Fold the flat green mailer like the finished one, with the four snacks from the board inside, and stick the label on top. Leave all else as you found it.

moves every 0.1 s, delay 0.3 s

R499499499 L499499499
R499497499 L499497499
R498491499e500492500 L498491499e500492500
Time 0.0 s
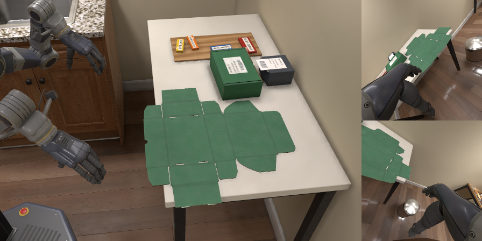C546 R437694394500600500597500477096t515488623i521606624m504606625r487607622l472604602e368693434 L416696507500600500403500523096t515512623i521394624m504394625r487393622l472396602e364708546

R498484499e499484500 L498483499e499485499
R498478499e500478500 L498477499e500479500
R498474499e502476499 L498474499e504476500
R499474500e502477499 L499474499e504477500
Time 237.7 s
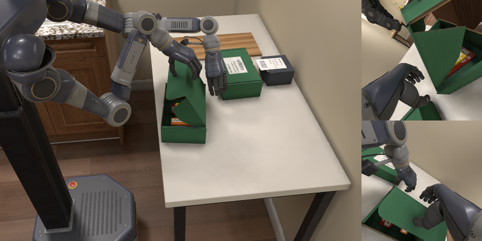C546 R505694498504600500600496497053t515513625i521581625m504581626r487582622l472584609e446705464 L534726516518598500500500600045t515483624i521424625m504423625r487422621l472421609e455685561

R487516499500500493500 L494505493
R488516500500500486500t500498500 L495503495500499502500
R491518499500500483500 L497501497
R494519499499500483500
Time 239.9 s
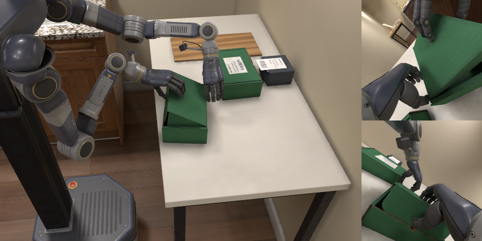C546 R496716499545589499589455498055t515512624i521581626m504581625r488582622l472584609e417723440 L531730512512599500500500600045t515483624i521424625m504423625r487422621l472421609e455686558

R505501499500500502500t502507500i500498500m500498500 Li501498501
R503503499m500500501
R502505499500501501500t502507500i500500501
R501505499i501500501m500501501
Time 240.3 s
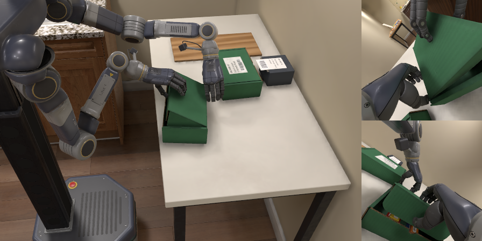C546 R497715499543590499590457499052t515512625i520579625m504579624r488582622l472584609e418723441 L531729512512599500500500600045t515483624i521424625m504423625r487422621l472421609e455687559

R500505499i501500501
R499506500i501500500m500501501
R499505500
R498505500t502508500i500500499
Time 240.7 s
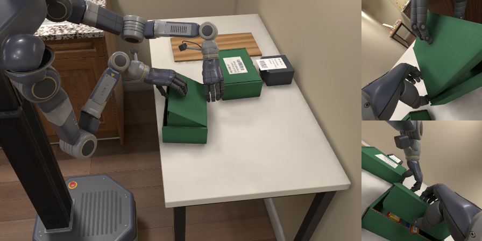C546 R497716499542591499591458498053t515512625i521580626m504580625r488582622l472584609e418722441 L531729512512599500500500600045t515483624i521423626m504423625r487422621l472421609e455686559

R498505500m499500500 Li501500500
Rt501507499
Ri500499500
Ri500499501
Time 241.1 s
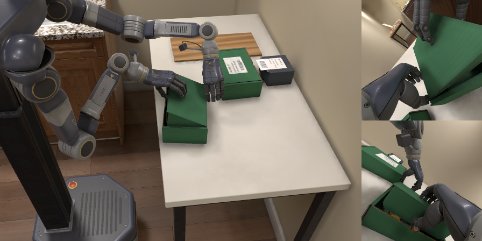C546 R497718499542591498591458498054t515513625i521581625m504582626r488582622l472584609e418723441 L531729512512599500500500600045t515483624i521423626m504423625r487422621l472421609e455686559

Rm500498500
R499502499501500501500 Li501499500
R498502499501500505500
R498502500500501510500i500498500
R499502500500501515500m501496500
R499502500501500518500t501506499m501496499
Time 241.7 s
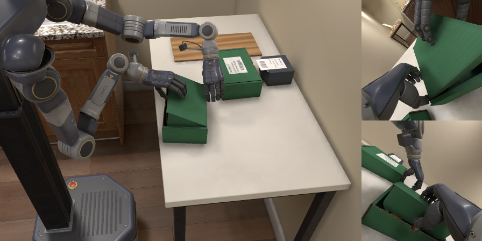C546 R496718499542591499591458498054t515513624i521582626m503583626r488582622l472584609e417723440 L531729512512599500500500600045t515483624i521423625m504423625r487422621l472421609e455686559

R499503499501500520500i500497500m501495499
R498505500501500520500t500505500
R497510500500500515500t500503500
R497513500500500510500t499503500m500494500
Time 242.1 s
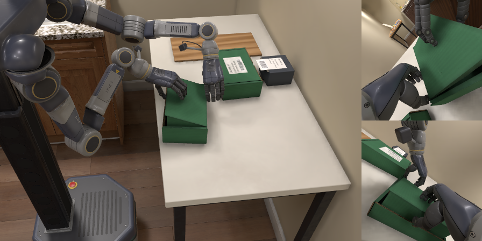C546 R495719499524597499597476497054t516514624i521582626m504583626r488582622l472584609e423721446 L531729512512599500500500600045t515483624i521423625m504423625r487422621l472421609e455686559

R497512499t499502500
R498509499500500502500t499498500m499500500
R498505499t500496500i500498499m500503500
Rt500496500
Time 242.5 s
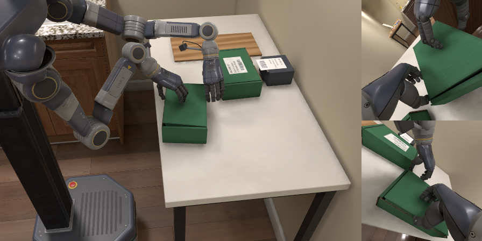C546 R494723499502600500600498497049t516516624i521581626m504579625r488582622l472584609e428719450 L531730512512599500500500600045t515483624i521423625m504423625r487422621l472421609e455687559

Rm500502500
hold
R499500499m500502500 L499497500t500504500i500495500m500495500r501496500l500496500
R499490499m500503501 L504488500t500513500i499485499m500487500r501488500l500489500
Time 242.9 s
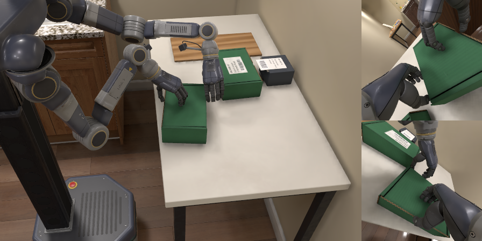C546 R494725499500600500600500497052t515513624i521581625m504580625r488582622l472584609e427719449 L531730512512599500500500600045t515483624i522423625m504423625r487422621l472421609e455687559

R498477497500499500500i500499501 L510476501500499500500t500515500i499481499m500486500r500486500l500488499
R491469485501498498500m500500501 L511463508499494499500t500511500i500489500
R482468471500497496500i500501500m500499500 L510457517499488499500i500498500l501496499e503484514
R475477460500496495500i500501500 L511470528497479499500
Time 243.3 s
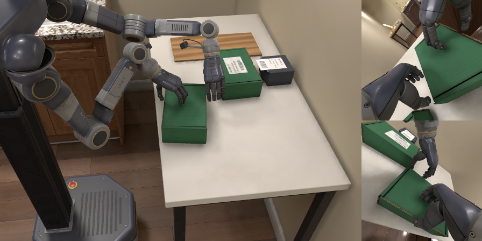C546 R493722499500600500600500497053t515513624i521580625m504582625r488582622l472584609e428719450 L532726512512599500500500600062t515491625i521413625m504415625r488414622l472412609e456685558

R471487453500495495500 L512487535496472499500i500502500
R471493450500494495500 L513497539495469499500
R472494452500494495500 L514499538495468498500
R477494461500496496500 L514500538496468498500
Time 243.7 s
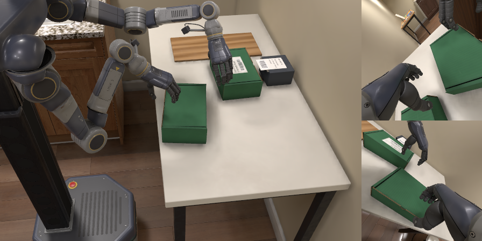C546 R486711485506600501600494502053t515513624i521581625m504581626r488582622l472584609e426720447 L538712522513599499476504597076t515499624i521407625m504408625r487408621l473408608e457680564

R483496473499497497500 L513500538496468499500
R491498486 L513500538496468499500e489506511
L514499538496468498500e491504510
L514499538496468498500
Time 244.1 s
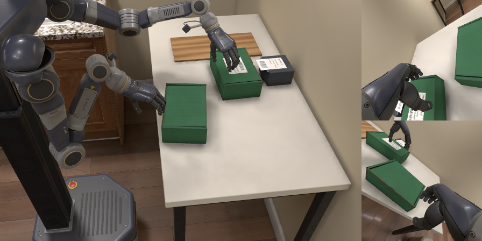C546 R475708466513599502599487510054t515513624i521581626m504581626r488582622l472584609e411724434 L544712539516599499433511574076t515499624i521408625m504408625r487408621l473408608e449686571

L514499537495469498500
R499500499 L513499537495469498500
L512499536496469499500
L510498529497474499500
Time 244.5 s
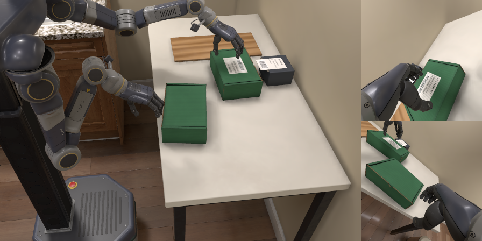C546 R474708464513599501598487511054t515513624i521581626m504581626r488582622l472584609e407724433 L551712557518598501407516532076t515499624i521408625m504408625r487408621l473408608e445689575

L508498520498482499500
L504499509499491499500
L500499502500497500500
hold
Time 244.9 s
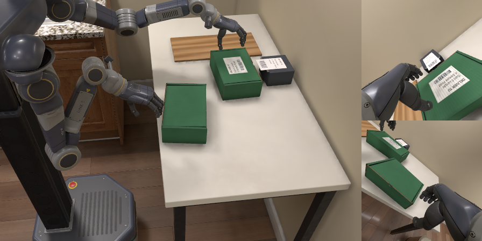C546 R474708464513599501598487511054t515513624i521581626m504581626r488582622l472584609e407724433 L556711571519598502402519491076t515499624i521408625m504408625r487408621l473408608e446688575

hold
hold
hold
hold
R499500500
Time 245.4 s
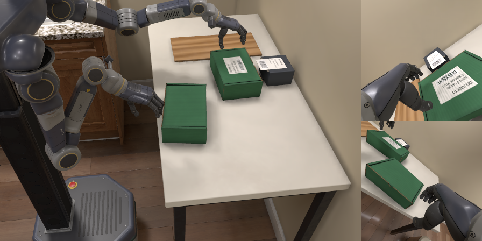C546 R474708464513599501598487511054t515513624i521581626m504581626r488582622l472584609e407724433 L557711573519598502403519486076t515499624i521408625m504408625r487408621l473408608e447687574

hold
L499499499
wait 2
R499500499 B503499500
B512494500
L500500499 B525489500
R503502498501500500500 B536484500
R505502497 B543480499
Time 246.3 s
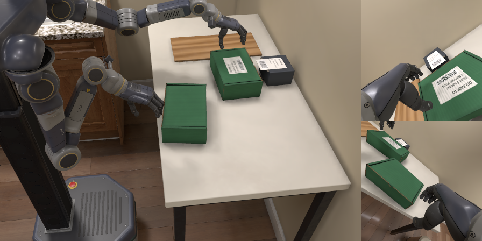C546 R474708464513599501598486511054t515513624i521581626m504581626r488582622l472584609e408724433 L557711573519598502403519486076t515499624i521408625m504408625r487408621l473408608e447687574

B546478499
B545479499
B540482500
B531486500
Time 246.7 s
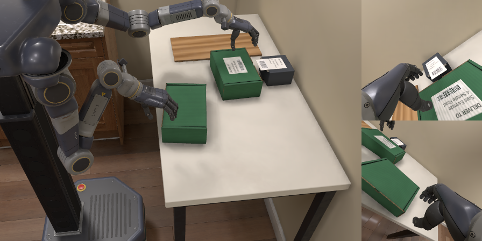C546 R489708460514599501598486511054t515513624i521581626m504581626r488582622l472584609e422724427 L572711568519598502403519486076t515499624i521408625m504408625r487408621l473408608e462687569

B519492500
B507497500
hold
hold
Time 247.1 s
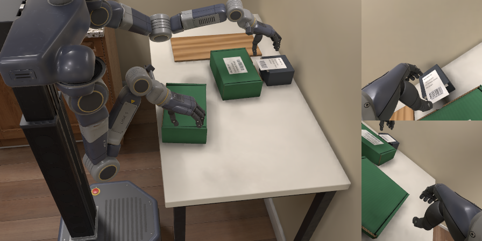C546 R509708453513599502599487511054t515513624i521581626m504581626r488582622l472584609e441724421 L592712561518598503403519486076t515499624i521408625m504408625r487408621l473408608e481688563

hold
hold
hold
hold
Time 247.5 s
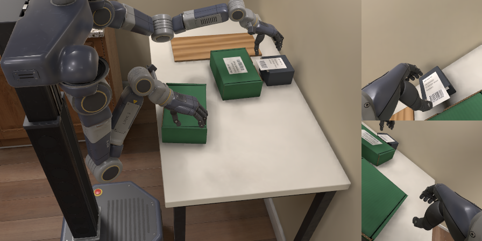C546 R509708453514599502598486511054t515513624i521581626m504581626r488582622l472584609e442724421 L592711561519598502403519486076t515499624i521408625m504408625r487408621l473408608e482688563

hold
hold
hold
L499505499
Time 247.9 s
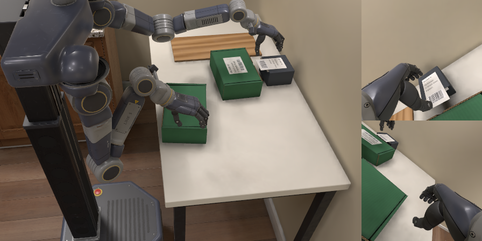C546 R510708453514599502598486511054t515513624i521581626m504581626r488582622l472584609e443724421 L594712561518598502403519486076t515499624i521408625m504408625r487408621l473408608e483687563

L500512499
L499519499
L498522499500500499500
L498518500
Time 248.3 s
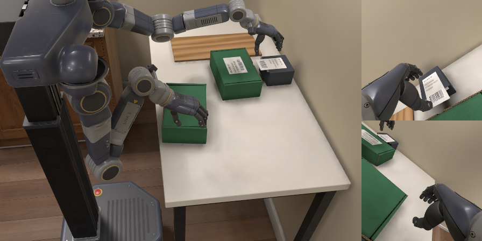C546 R510708453514599502598486511054t515513624i521581626m504581626r488582622l472584609e443724421 L593712561519598502403519486076t515499624i521408625m504408625r487408621l473408608e483688562

L498514500501500499500
L499510500
L499509499
L499506499
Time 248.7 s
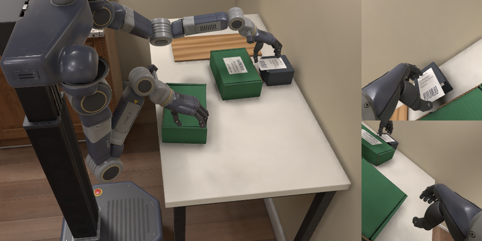C546 R510708453514599502598486511054t515513624i521581626m504581626r488582622l472584609e443724421 L593721561519598502403520486076t515499624i521408625m504408625r487408621l473408608e481691561

L499504499500500499500
hold
hold
L499499499
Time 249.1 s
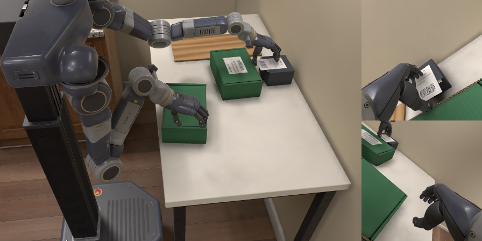C546 R510708453514599502598486511054t515513624i521581626m504581626r488582622l472584609e443724421 L593725561520598503403520486076t515499624i521408625m504408625r487408621l473408608e480693560

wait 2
L500499500500500498500
L501498500501500496500
L501496500501500494500
L500495499501500492500
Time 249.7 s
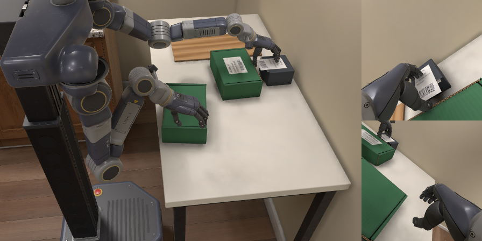C546 R510708453514599502598486511054t515513624i521581626m504581626r488582622l472584609e443724421 L593726561521598503403521486076t515499624i521408625m504408625r487408621l473408608e480693560

L500495499501500491500
L499495499501500491500
L499493500501500490500
L499494499501500491500
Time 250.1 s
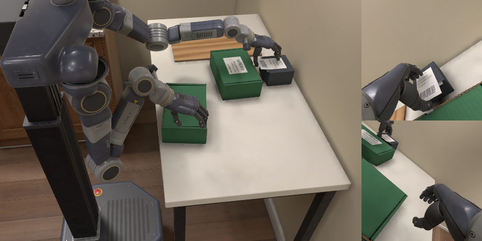C546 R510708453514599502598486511054t515513624i521581626m504581626r488582622l472584609e443724421 L594725561531595505406531486076t515499624i521408625m504408625r487408621l473408608e477696560

L499495499501500493500
L499495499501500495500
L499498499501500497500
hold
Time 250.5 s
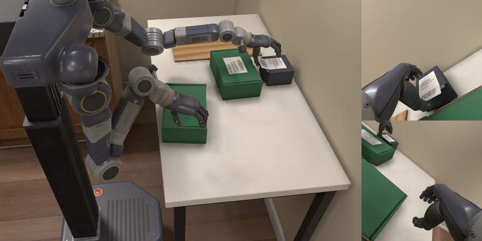C546 R510708453514599502598486511054t515513624i521581626m504581626r488582622l472584609e443724421 L595722561543590506411544487076t515499624i521408625m504408625r487408621l473408608e473701559

hold
hold
L497499499500500499500t500495500i500506500m500505500r500506500l499505501
L494500499500500498500
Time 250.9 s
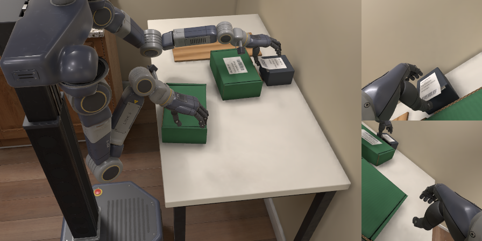C546 R510708453514599502598486511054t515513624i521581626m504581626r488582622l472584609e443724421 L595722561546588507413547488076t515499624i521408625m504408625r487408621l473408608e471702559

L494500499500500497500t500495500i500506500m500505500r500506500l499504500
L496499499t500495500i500506500m500505500r500505500l500500499
L497499499501500498500i500506500m500505500r500505500l499498499
L497500499501500497500t500496500i500505500m500505500r500505500l499497498
L496499499500500497500t500496500i500505500m500505500r500505500l499497498
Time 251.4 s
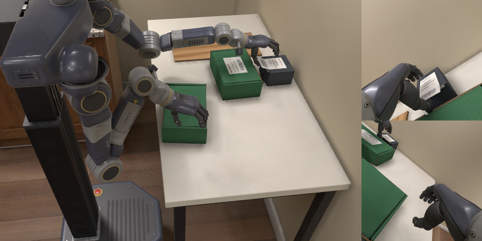C546 R510708453514599502598486511054t515513624i521581626m504581626r488582622l472584609e443724421 L594722561549587507414549488066t515494624i521414625m504413625r487413621l473416611e469704558

L496499499500500498500t500495500i500505500m500505500r500505500l499497498
L497499499500500498500t500496500i500505500m500505500r500505500l499492498
L497500499500500497500t500496500i500505500m500505500r500505500
L497500499501500497500t500496500i500505500m500505500r500505500
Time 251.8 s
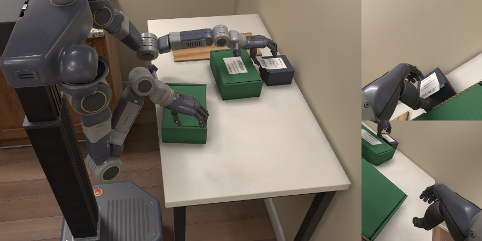C546 R510708453514599502598486511054t515513624i521581626m504581626r488582622l472584609e443724421 L593722561552585507416553488055t515489624i521420625m504419625r487420621l473418611e467706557

L496500499501500497500t500496500i500504500m500505500r500505500
L496499499t500496500i500504500m500505500r500505500
L497499500500500498500t500496500i500504500m500505500r500505500
L497500499500500497500t500496500i500504500m500505500r500505500
